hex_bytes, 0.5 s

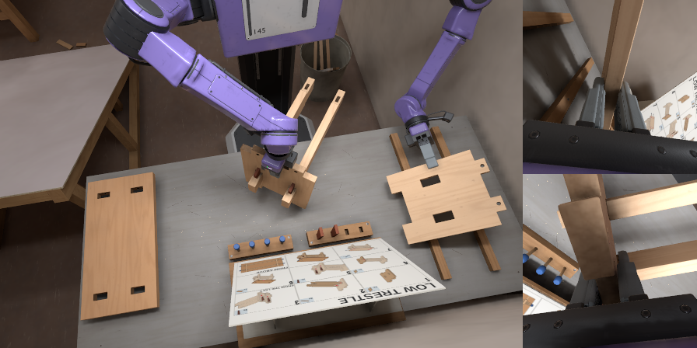R 14 817 360, -1 100 2, 46 -2 89, 23. L 484 906 405, 18 7 -98, -53 -83 -16, 18. Base. Camera 1031, -4 92 39, 100 4 0

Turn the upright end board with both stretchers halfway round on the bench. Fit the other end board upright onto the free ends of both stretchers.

94F81F8107FB7E5CA8FFF7019C747A794855C9BFF5800800800
